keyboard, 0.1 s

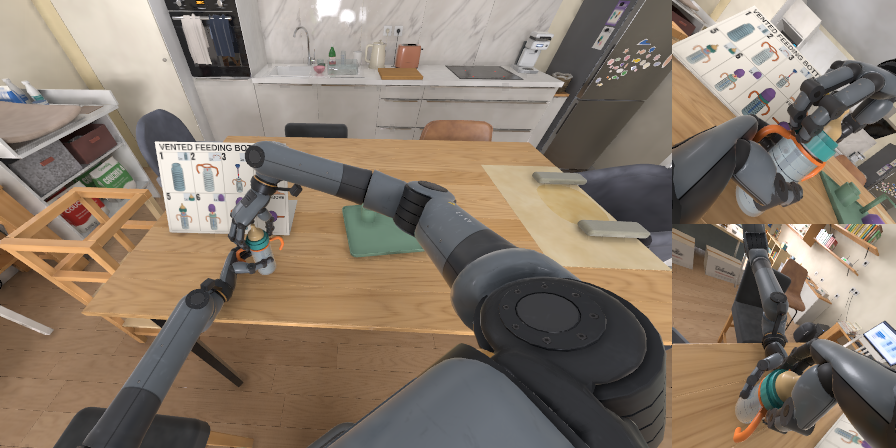R -213 485 437, 1 100 0, -78 1 -63, 52, tips 17 13 123, 27 82 124, 6 81 124, -13 40 60. L -209 551 439, 85 12 51, 51 0 -86, 45, tips 18 -15 124, 26 -76 125, 6 -76 124, -15 -77 121. Head -30 45. Camera 618, 0 70 71, 100 0 0

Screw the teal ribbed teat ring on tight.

R> e11 x15 L> x15
